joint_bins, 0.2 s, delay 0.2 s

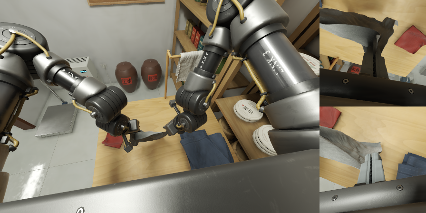R joints 112 -2 -146 141 -27 -48 173, 374 -91 1089, 35 28 -89, 54 -84 -5, 2. L joints 98 8 -117 137 -68 -28 36, 371 85 1089, 24 -14 -96, 0 99 -14, 2. Torso joints 938. Base. Head -9 54. Camera 122 -10 1624, 58 -9 -81, -15 -99 0

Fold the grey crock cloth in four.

123 137 134 120 120 142 121 9 125 134 129 120 131 132 114 8 127 128 128 128 128 128
